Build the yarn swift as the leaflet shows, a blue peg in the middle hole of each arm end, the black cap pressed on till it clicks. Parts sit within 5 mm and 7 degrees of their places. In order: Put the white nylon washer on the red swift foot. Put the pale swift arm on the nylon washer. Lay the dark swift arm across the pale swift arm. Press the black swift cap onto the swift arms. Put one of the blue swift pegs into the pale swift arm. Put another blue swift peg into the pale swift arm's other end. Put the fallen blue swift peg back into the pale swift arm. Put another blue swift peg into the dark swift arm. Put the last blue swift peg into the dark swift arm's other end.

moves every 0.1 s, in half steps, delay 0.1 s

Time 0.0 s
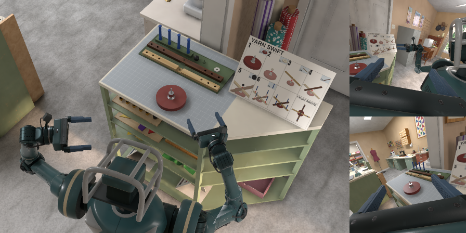C554 R529829493469507595595504530110e564896422 L426808459599508509509500400110e352875468

hold
R500496500 L500494500
R500482500e500482500 L500482500e500482500
R500466500e500466500 L500466500e502466501
R500452500e501452503 L500454500e498454499
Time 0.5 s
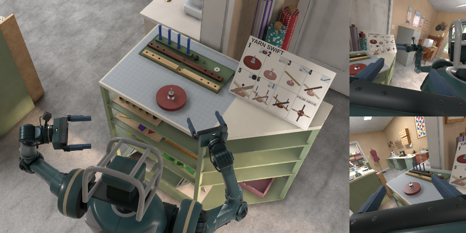C554 R529826493469507595595504530110e564895422 L426805459599508509509500400110e352873468

R500450500e503450506 L500450500e494448499
R500452500e501452505 L500452500e494450499
R500458500e500458500 L500458500e500458500
R500458500e499458497 L500458500e502460501
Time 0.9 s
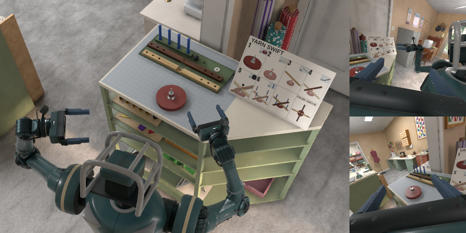C554 R529817493469507595595504530110e564884423 L426796459599508509509500400110e351863467

R500462500e499460495 L500462500e503462502
R500472500e496470491 L500472500e510474503
R500486500e495486493 L500486500
hold
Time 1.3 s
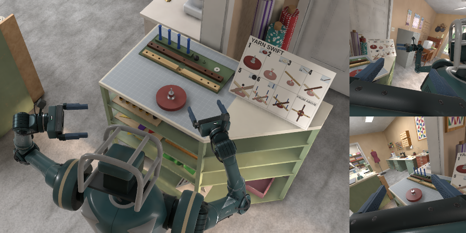C554 R529809493469507595595504530110e564876422 L426788459599508509509501400110e352855468

hold
hold
hold
R500500500 B501500499
B506498492
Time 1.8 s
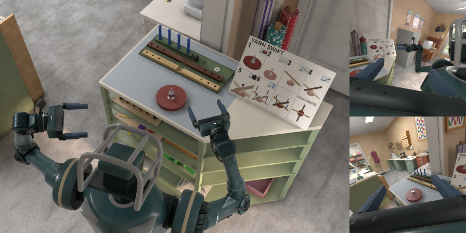C554 R529809493469507595595504530110e564876422 L426788459599508509509500400110e352855468

B516494478
B527488461
B537484447
B545481437
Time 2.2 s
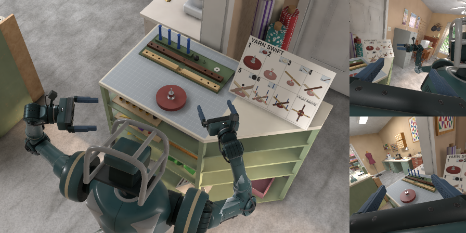C554 R542809493477507597597504523110e570876420 L437788468600508502501501400110e361855479

B550479431
B551478429
B549478431
B544480436
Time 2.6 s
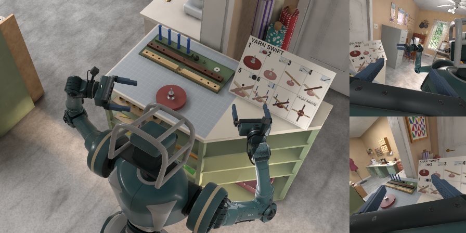C554 R573809492495507600600504505110e588876414 L464788486598508484484500401110e396855512

B538483446
B529488459
B518493474
hold
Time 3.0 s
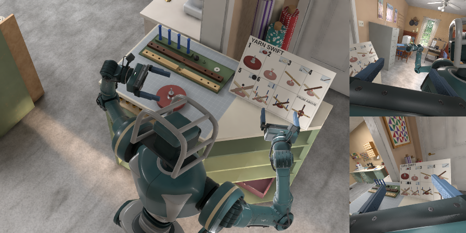C554 R600809485511507599599504489110e603876406 L493788496594508468468500405110e429855534

hold
hold
hold
hold
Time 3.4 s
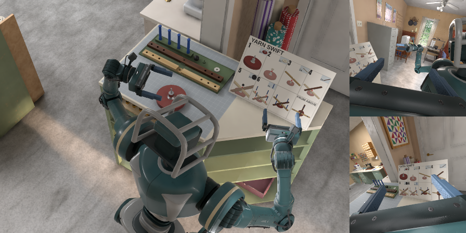C554 R602809483513507599599504487110e604876404 L495788497594508466466501406110e432855536

hold
L501502503500500500460
L511514518501496503460
L522528538499492506460
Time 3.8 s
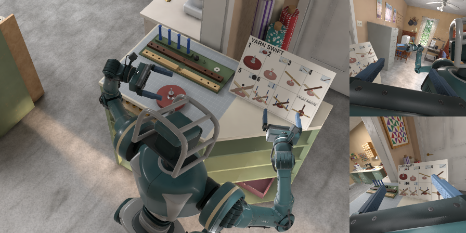C554 R602809483513507599599504487110e604876404 L495788497594508467466501406104e432855536

L533544558499488511460
L543554573499486511460
L548560581499484513465
L549562583499482513500
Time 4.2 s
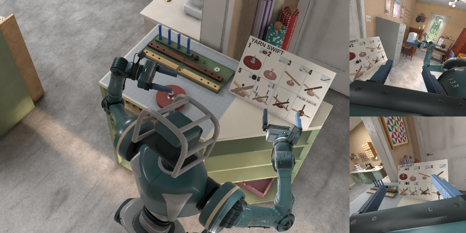C554 R602809483513507599599504487110e604876404 L503798510596514475475498403068e434862533

L546562584499482513500
L546564584499482513500
L548564585499482513500
L548562585499482513500
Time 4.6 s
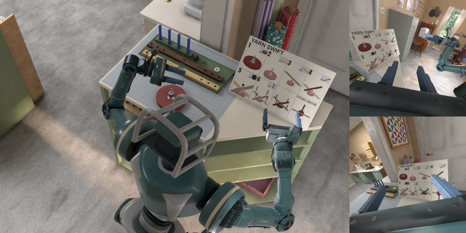C554 R602809483513507599599504487110e604876404 L512810526596523485486495401046e434868530

L546560584499482513500
L546560584499482513500e505500503
L546562584501482514500e510498506
L546560584501482514500e516496509
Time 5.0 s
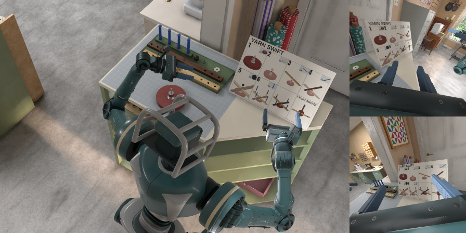C554 R602809483513507599599504487110e604876404 L523825546594533498500494400046e434869529

L546560584499482513500
L546560584499482513500
L546560584499482513500
L546558584500480512500
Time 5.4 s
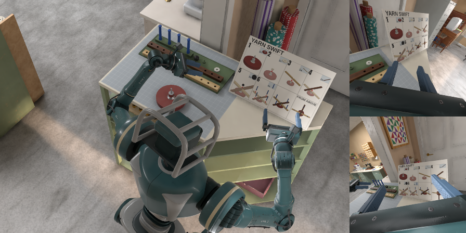C554 R602809483513507599599504487110e604876404 L533838563590543509513494401046e438868531

L546560584500480512500
L546560584499482513500e554498515
L545558586499482513500
L546558584499482513500
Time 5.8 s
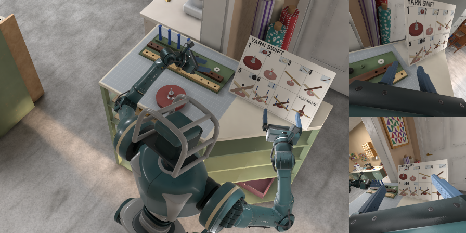C554 R602809483513507599599504487110e604876404 L543851581583552520526495404046e447868534

L546558584500482512500
L546558584500482512500
L545560583500482512500
L544560580500482512500
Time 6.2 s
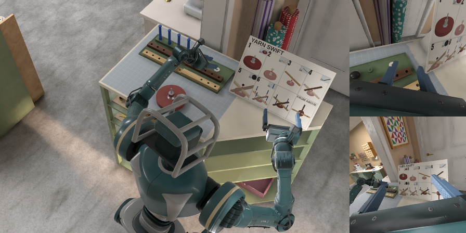C554 R602809483513507599599504487110e604876404 L553865599575559529538497407046e460865537

L536568567499484511500
L525574549500488507500
L512564528
L505544512
